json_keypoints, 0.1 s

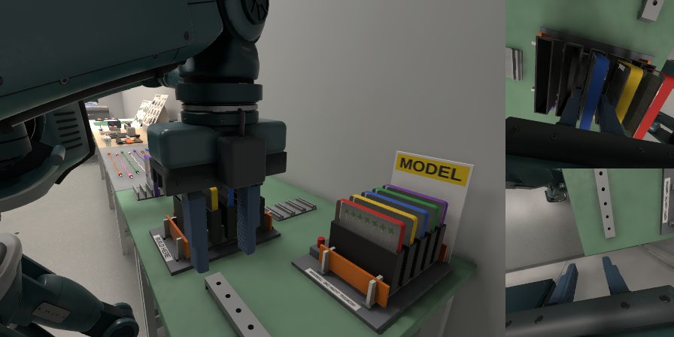R 251 -427 213, 0 0 -100, 100 1 0, 40. L 407 -88 141, 0 0 -100, -100 -1 0, 27. Base. Camera 154 -623 358, 53 80 -28, 84 -55 1
{"right": {"points": [250.9, -426.8, 333.4, 221.3, -427.5, 213.3, 281.5, -427.1, 213.5]}, "left": {"points": [407.8, -88.0, 260.7, 383.8, -88.2, 140.7, 431.2, -87.7, 140.6]}, "base": [0.0, 0.0, 0.000]}

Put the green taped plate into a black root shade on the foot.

{"right": {"points": [250.8, -426.8, 333.5, 221.2, -427.5, 213.3, 281.4, -427.1, 213.6]}, "left": {"points": [407.7, -88.0, 284.8, 383.9, -88.3, 164.8, 431.3, -87.8, 164.7]}, "base": [0.1, 0.0, 0.000]}
